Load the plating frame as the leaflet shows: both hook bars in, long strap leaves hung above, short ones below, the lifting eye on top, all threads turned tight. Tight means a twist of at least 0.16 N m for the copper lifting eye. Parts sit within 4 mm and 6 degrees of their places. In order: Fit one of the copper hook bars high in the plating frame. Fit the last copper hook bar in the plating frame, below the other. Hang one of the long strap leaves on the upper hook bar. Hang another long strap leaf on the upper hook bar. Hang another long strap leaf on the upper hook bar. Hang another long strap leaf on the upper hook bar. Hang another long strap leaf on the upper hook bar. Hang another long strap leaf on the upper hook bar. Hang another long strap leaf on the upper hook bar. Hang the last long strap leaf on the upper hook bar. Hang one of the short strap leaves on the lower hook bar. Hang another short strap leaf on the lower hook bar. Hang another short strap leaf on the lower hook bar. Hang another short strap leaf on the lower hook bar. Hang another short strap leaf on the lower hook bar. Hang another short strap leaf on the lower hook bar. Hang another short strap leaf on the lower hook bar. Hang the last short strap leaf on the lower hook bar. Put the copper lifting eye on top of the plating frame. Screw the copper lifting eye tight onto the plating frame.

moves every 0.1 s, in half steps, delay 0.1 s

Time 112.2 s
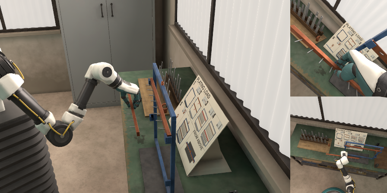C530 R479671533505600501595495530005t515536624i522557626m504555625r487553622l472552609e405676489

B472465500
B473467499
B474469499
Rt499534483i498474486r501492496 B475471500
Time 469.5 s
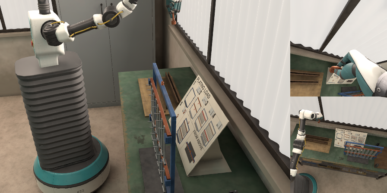C530 R533594622500600500597500475000t515539624i517551625m507544566r490542559l479541553e451597642

hold
hold
B499498500
B497495500
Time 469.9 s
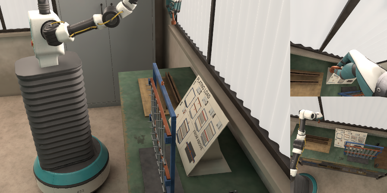C530 R533594622500600500597500474000t515539624i517551625m507544566r490542559l479541553e451597642

B495492500
B493489500
B491486500
B489482500
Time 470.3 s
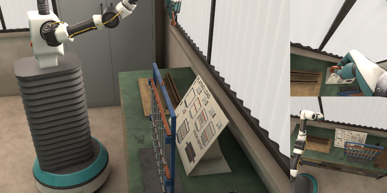C530 R533594618500600500597500474000t515539624i517551625m507544566r490542559l479541553e451597638

B488479500
B486476500
B484474500
B482471500
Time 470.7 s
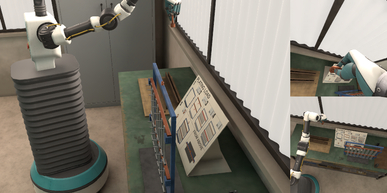C530 R531594609500600500597500474000t515539624i517551625m507544566r490542559l479541553e449597628

B481468500
B480466500
B479464500
R497496503 B477462500
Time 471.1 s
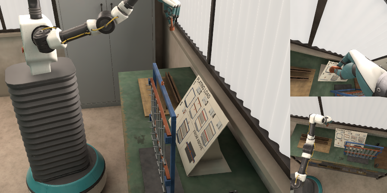C530 R529594593500600500597500474000t515539624i517551625m507544566r490542559l479541553e447597613

B476461500
B475459500
B475458500
B474458500
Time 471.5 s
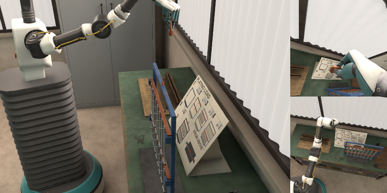C530 R526594574500600500597500474000t515539624i517551625m507544566r490542559l479541553e444597594

B474457500
B474456500
B474456500
B473456500
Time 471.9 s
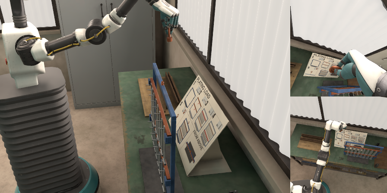C530 R523594553500600500597500474000t515539624i517551625m507544566r490542559l479541553e441597573

B474457500
B474457500
B475459500
B476460500
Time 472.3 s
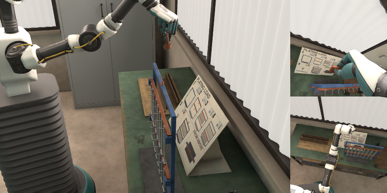C530 R519594531500600500597500474000t515539624i517551625m507544566r490542559l479541553e437597551

B477461500
B477462500
B478464500
B480466500
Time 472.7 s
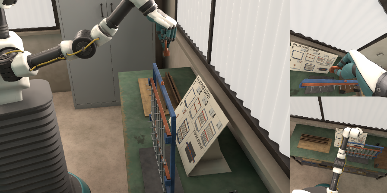C530 R517594512500600500597500475000t515539624i517551625m507544566r490542559l479541553e434597532

B482469500
B483471500
B484474500
B486477500
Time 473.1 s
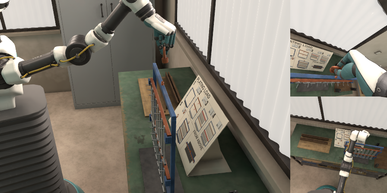C530 R514594496500600500597500474000t515539624i517551625m507544566r490542559l479541553e432597516

B488480500
B490483500
B491486500
B493489500
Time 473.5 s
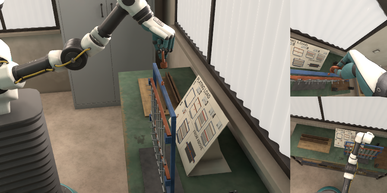C530 R512594486500600500597500474000t515539624i517551625m507544566r490542559l479541553e431597506

B495492500
hold
hold
hold
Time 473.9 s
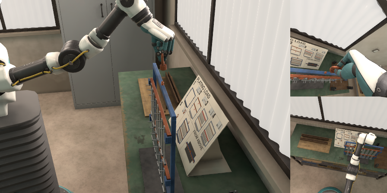C530 R512594482500600500597500474000t515539624i517550625m507544566r490542559l479541553e430597502

R494504505500494500500
R491514502500488500500
R490522499500486500500
R491520502500486500500
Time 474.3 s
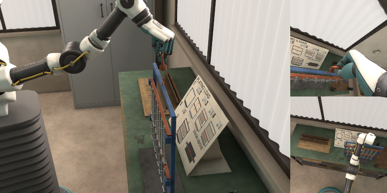C530 R512596483500600500598500478000t515539624i517550625m507544566r490542559l479541553e431600502

R492512506500490500500
R494504507500494500500
R494498505
hold
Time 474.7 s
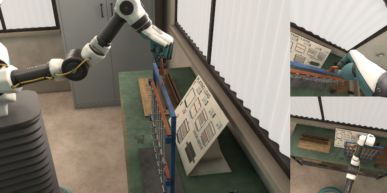C530 R511599483500600500599500485000t515539624i517550625m507544566r490542559l479541553e432605501

hold
hold
hold
hold
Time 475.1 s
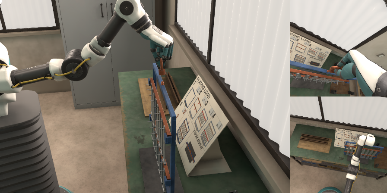C530 R511599483500600500599500485000t515539624i517550625m507544566r490542559l479541553e432605501

hold
R497506503
R497518503
R498528501
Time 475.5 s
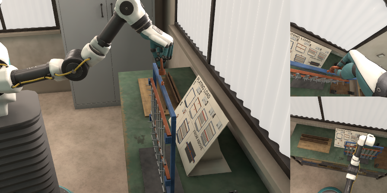C530 R511599483500600500599500485000t515539624i517550625m507544566r490542559l479541553e432606500

R496528501
R496522501
R496516501
R496512501
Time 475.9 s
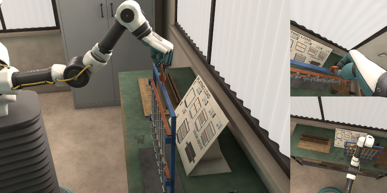C530 R511606483500600500599500485000t515539624i517550625m507544566r490542559l479541553e433613500

R496512501
R496510501
R496508501
R495504503
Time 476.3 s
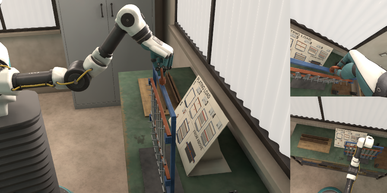C530 R511609483500600500599500485000t515539624i517550625m507544566r490542559l479541553e433616499

hold
hold
hold
R498496501
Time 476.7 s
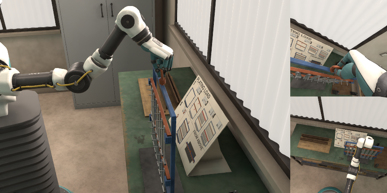C530 R511610483500600500599500485000t515539624i517550625m507544566r490542559l479541553e433617499

hold
hold
hold
Rt501504499i501497499m500500501
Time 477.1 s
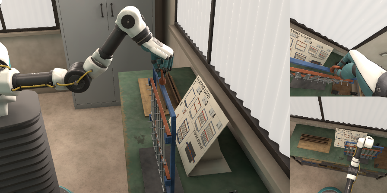C530 R511610483500600500599500485000t515539624i517550625m507544566r490542559l479541553e433617499

R495496503500502500500t500494500i499508501m500500504r500500502l500500502
R495496503500504500500t500484501i498519501m500500506r500500504
R496496501500506500500t500480500i498521500m500500506l500498505
Rt500485500i499517499m500499504r499500503
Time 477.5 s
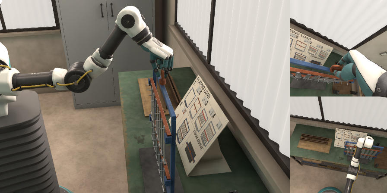C530 R511610483500600500599500484008t515530625i516562626m507544571r490541562l479541555e433617499

R498496501498504499500m499500502
R498496501498504499500r500500502l500500502
R494496500499504498500
R483494493500496487500r500499501
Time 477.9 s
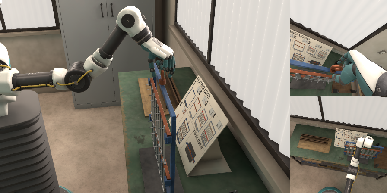C530 R511610483500600500598500481025t515519624i515574625m506544574r490541565l478539559e433617500

R471494485497488476500r500499501
R458498485494486471500
R450502493495492469500
R451504510497496470500
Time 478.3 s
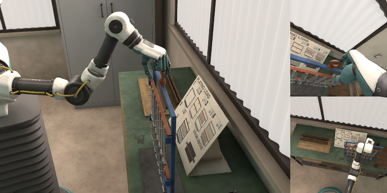C530 R506610481515599497598484487026t515519625i515576625m506544574r490540566l478539560e432628494

R458506523498496472500i500497500
R473502534499496483500i500495500
R490500539500494494500i501493500
R509496540i502492500
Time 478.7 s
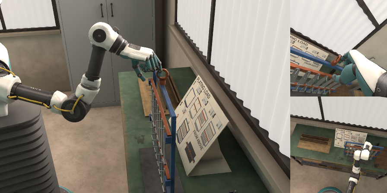C530 R501611483531595496594469489027t515519625i513578625m506544574r490540566l478539560e429643489

R525498535500494500500
R535500515
R537502494499496502500i500502500
R528500475499496502500i500504500
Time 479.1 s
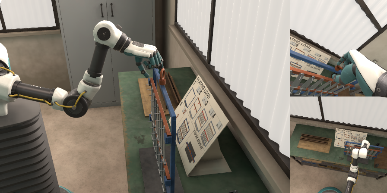C530 R505611489532595497594468492022t515519625i516569625m506544574r490540566l478539560e429642494

R515500465500496500500
R496496463500496500500i499505501
R483496466i499505501
R471496477500498500500i498505501
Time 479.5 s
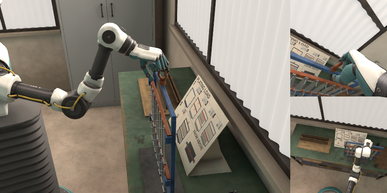C530 R508611483531595498595469495024t515519625i516573626m506544574r490540566l478539560e430640489

R462496489500498500500i498503500
R461494505500496500500
R465494519i499496499
R478494531500496500500i500493499
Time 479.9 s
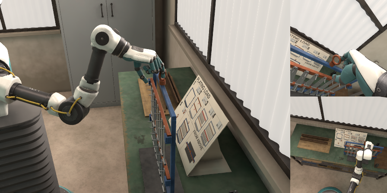C530 R502612481531595498595469496028t515519625i514581626m506544574r490540566l478539560e428643483

R490494541i501492499
R506496542500494500500i502492500
R523496536i502494500
R534498519500494500500
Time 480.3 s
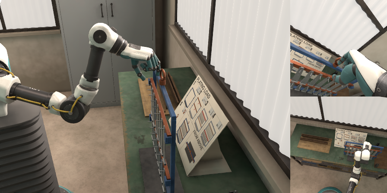C530 R501611486531595499595469498023t515519625i515570625m506544574r490540566l478539560e428643487

R536500498500496500500i501503500
R527500479500496500500i500504501
R518498468i499505501
R506496475500498500500i499506501
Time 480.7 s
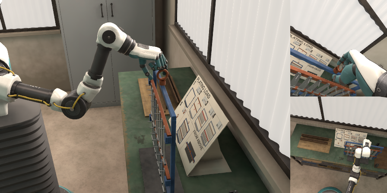C530 R508612486531595500595469501023t515519625i516570625m506544574r490540566l478539560e429641489

Ri498506500
hold
Ri498504500
hold
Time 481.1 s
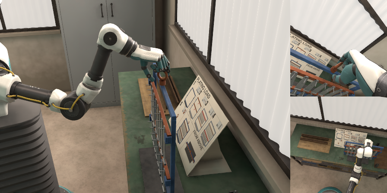C530 R509612484531595500595469502025t515519625i515575625m506544574r490540566l478539560e429640486

R492496493
R485496481501498498500i499500500
R476496476
R466496481500498500500i499498500
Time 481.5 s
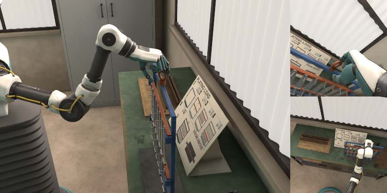C530 R507612482531595501595469503026t515519625i515577626m506544574r490540566l478539560e429640484

R462496495500498500500
R463494512500496500500i500496499
R471494527500496500500i500494499
R483496537500496500500i501493499
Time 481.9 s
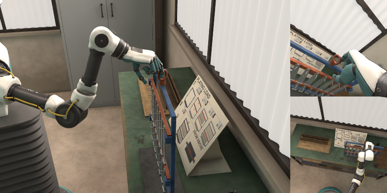C530 R502612480531595501595469504027t515519625i514579625m506544574r490540566l478539560e427643478

R500496542500494500500i502494500
R515498540i502495500
R529498528500494500500
R537500509
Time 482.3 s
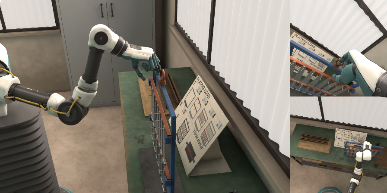C530 R501611486532595502595468506023t515519625i515570625m506544574r490540566l478539560e428643483

R533500487500496500500i500503501
R523500471500496500500i499505501
R507498462500496500500i499506501
R492496464
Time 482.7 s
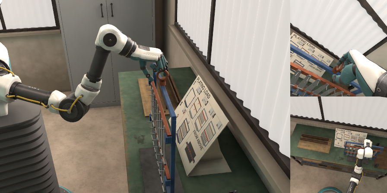C530 R508612485531595503595469509023t515519625i516570625m506544574r490540566l478539560e429641484

R478496470500498500500i498505500
R466494480500498500500
R462494495500496500500
R462494509i499497500
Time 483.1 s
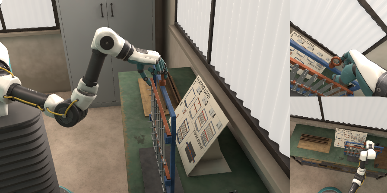C530 R505612479531595504594469511027t515519625i515579626m506544574r490540566l478539560e427641476

R470496524500496500500i500495500
R481494536i501493500
R498496543500496500500i502492500
R513496541500494500500i502493500
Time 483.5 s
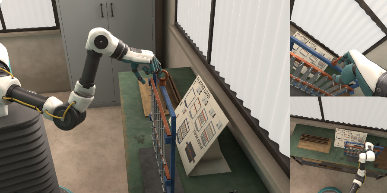C530 R501612482531595504594469512026t515519625i513577626m506544574r490540566l478539560e426643475

R526498531i502497500
R534500510498494499500i501501500
R534500489i500503500
R525500474500496500500i499505500
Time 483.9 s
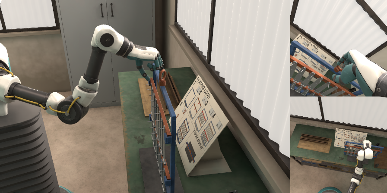C530 R506612487531595505594469516022t515519625i516569625m506544574r490540566l478539560e428642481

R512498472i499506500
R501496482i499506500
Ri499506501
Ri498504501
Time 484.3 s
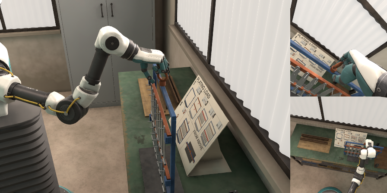C530 R509612483530595505594469517024t515519625i516573625m506544574r490540566l478539560e428640479

Ri498503500
hold
Ri499500500
R498494501500500500500t500506500i500501500
R501492502498500506500i501500500
R505490504498500512500i500499500
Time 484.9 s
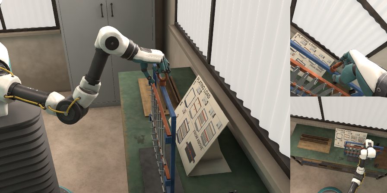C530 R509612482531595505594469517025t515520625i515577626m506544574r490540566l478539560e428640479

R506490508497500516500t500504500i500499500
R506490508497500516500t500504499i500494499l501500499
R508490509495500515500t501517495i502481496m501500498r500500498l501500498
R507490506495500515500t500501500i500490500m501500500r500500501l501500500
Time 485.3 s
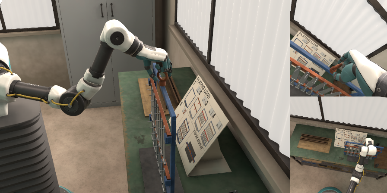C530 R510611483521598504596478517018t515527624i515576625m506544574r490540566l478539560e431633485

R503492505497500511500t501510498i501491499m500500499r500500499l500500499
Rt499492502i498503502m500500502r500500501l500500501
R495496503500508500500t501507498i501492498m499500500r500500499l500500499
R495496503501516498500t500492502i499503501m500500501r500500501l500500501
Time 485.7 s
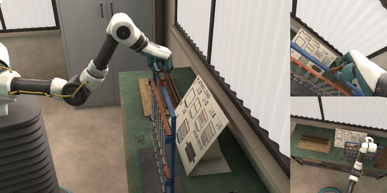C530 R511611484514599502597486518003t515535623i516563624m506544573r490540565l479539559e432626490

R497496503500528500500t500495502
R497496503500534500500t500492502
R497496503500538500500
R497496503498540499500
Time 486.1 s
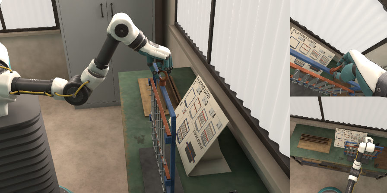C530 R511610484514599500599486502011t515528625i516565625m506544574r490540566l479539560e432627493

R497496503498540499500
R497496503498540499500
R498496501500540500500
R497496503500540500500i499501501
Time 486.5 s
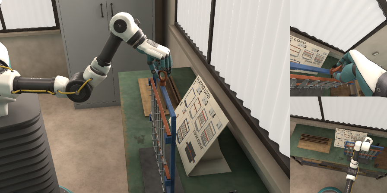C530 R511611484514599496596486476013t514526625i515565625m506544574r490540566l479539560e433628500

R497496503500538500500
R498496501498538499500t502501499i499501500
R498496501498534499500
R498496501500532500500t502502499
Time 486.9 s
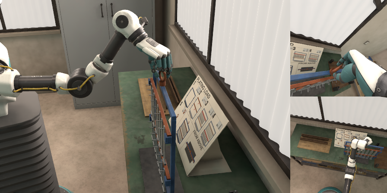C530 R511610484512599493586486452014t514526625i515566626m506544574r490540566l479539560e433626505

R495496503500530500500
R496496501500528500500t502502500i500498500
R496496501498528499500t502507499i501492498m500500499r500500499l500500499
R498496501500528500500t503513497i502485496m500500497r500500497l501500497
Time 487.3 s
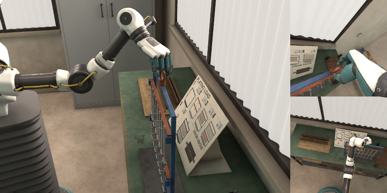C530 R511611484511599491575486435014t513526624i515567626m506544574r490540566l479539560e432623509

R495496503500528500500t503516496i502484495
R496496501500528500500t504513497i501489497m500500497r500500497l501501497
R496494501498524499500t504508498i500498499m500500497r500500497l501501497
R495494503498520499500t504502500i499501500m500500497r500500497
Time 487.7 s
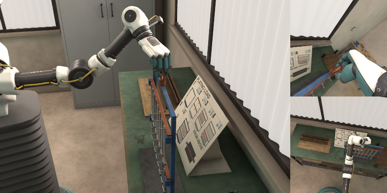C530 R511611484509599489564486424003t511532623i517557623m506544571r490540563l479539557e432619511

Rt505501501i499503501m500500497r500500497l500500498
R494494500501506498500t506499501i499504501m500500497r500501498l500501498
Rt506499501i499504501m500500499l500501499
Rt506498501i499504501m500500501r500501501l500500501
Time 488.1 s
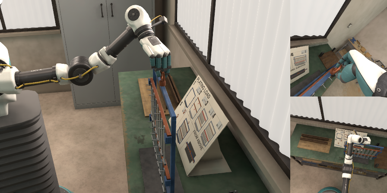C530 R511611484508599488555485418003t509533623i517558624m507544567r490540560l479540554e432617513

Ri498505501m500500502r500500502l500499502
Rt506498501m500500503r500500503l500499503
Rt506497501i498505501m500500503
Rr500500502l500500502
Rm500500502
R494496498500498500500t505496501i498506501r500500501
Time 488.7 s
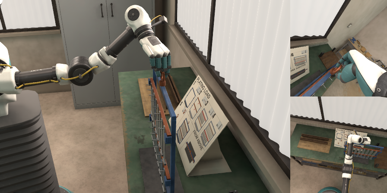C530 R511611484508599488555486418004t509532623i517559624m507544571r490541563l478540557e432617513

R494496498500490500500t506493501i498510501m500500502r500500502l500500501
R494496498500480500500t506489501i498514501m500500502l500500502
R494494498500474500500t505489501i498515502r499500502
R495494496500470500500t504492501i498514502m500500502
